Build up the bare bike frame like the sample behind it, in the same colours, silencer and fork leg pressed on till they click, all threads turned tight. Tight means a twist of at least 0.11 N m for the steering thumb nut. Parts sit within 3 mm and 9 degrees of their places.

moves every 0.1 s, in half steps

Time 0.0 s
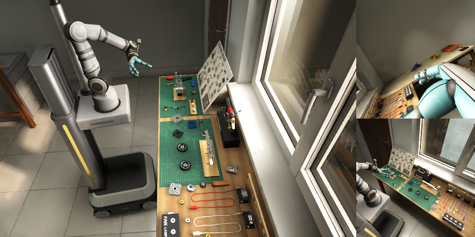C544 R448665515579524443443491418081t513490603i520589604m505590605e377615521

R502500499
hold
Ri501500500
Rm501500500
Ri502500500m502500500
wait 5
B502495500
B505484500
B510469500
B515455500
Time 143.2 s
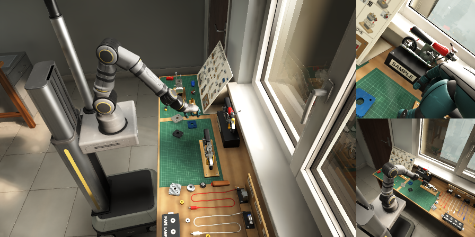C544 R507716482502598521600497505027t513513604i513568605m505537563e426616473

R460528559490500502500t500501500i500498500m500500499
R461524561490500502500t500504500i500496500
R461520561488500503500t500498500i500502500m500500501
R462518558488500503500i500501500m500500501
R465516555490500502500
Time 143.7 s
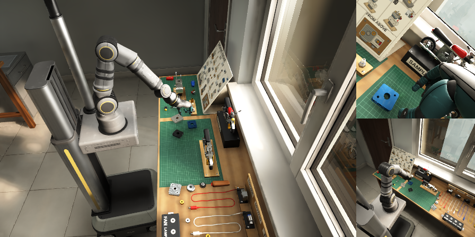C544 R498722495500599513600500505023t513515604i513564605m505537562e423616479

R467512554489500500500
R468508556489500500500
R466504557489500500500
R465504559489500500500
R458504569487500501500
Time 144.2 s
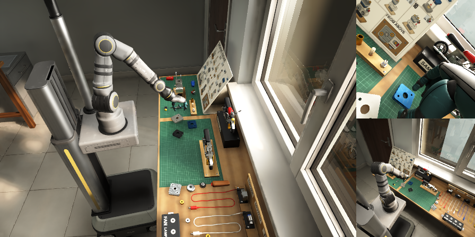C544 R491724506499600505600501505024t513514604i513565605m505537563e416617492

R446506591482498499500
R432508613476498500500
R423512628472496497500
R420518627471496498500
R426534615472496497500e401590574
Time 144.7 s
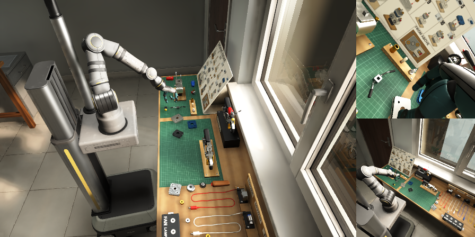C544 R477726529500599487600501506024t513514604i513565605m505537563e394628513

R436548594475496498500e426588561
R455560561479496498500
R474558531484496498500
R490540511
hold
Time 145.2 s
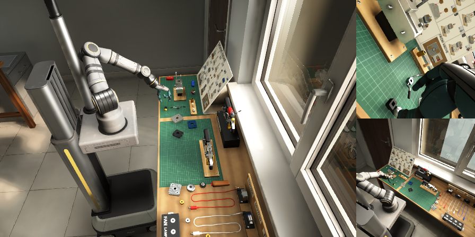C544 R468736541502596473600500508024t513514604i513565605m505537563e383644524

hold
hold
hold
hold
R503508497500504500500t500504500i500496500
R504518494500508500500t500505500i500495500
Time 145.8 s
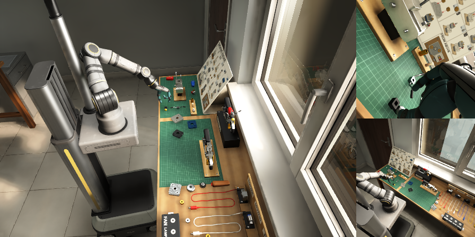C544 R468738541502596472600500507022t513515604i513563605m505537563e384644524

R505530491500512500500
R505536491501512502500t500500501i500499500
R504536489t500505499i500495499m500500499
R503534492t500501500i500498500m500500499
R502528495t500505499i500496499
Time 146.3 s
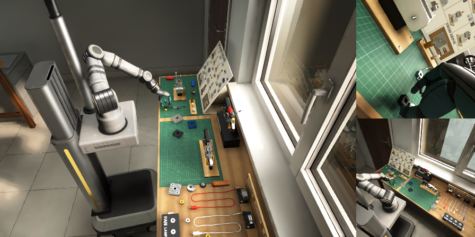C544 R468745540500596472600501501015t513520604i513558605m505537562e385649528

R501522497t501511498i501490498m500500498
R501514497t500502500i500498500m500500501
Rt501507499i501493499m500500499
Rt499494501i499507501m500500502
Ri499505501m500500501
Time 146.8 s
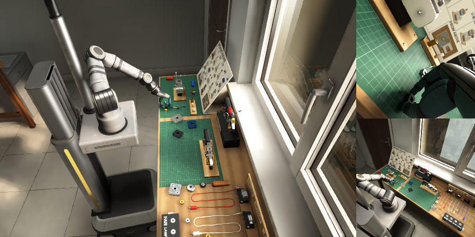C544 R468748540500596473600501501009t513524604i513555604m505536562e386651529

Rt499494501i499507501
Rt500502501i500499501
Rt500506500i500496500
hold
R501500497t500506500i500494500
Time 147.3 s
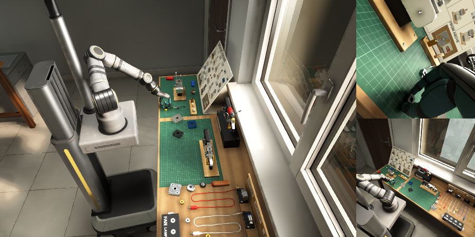C544 R468748540500596473600501501008t513526604i513555605m505536562e386651529

Rt500505500i500495500
Rt500504500i500495500
Rt500502499i500497499
Rt500506498i501493498m500500499
Rt501510496i502489496m500500497
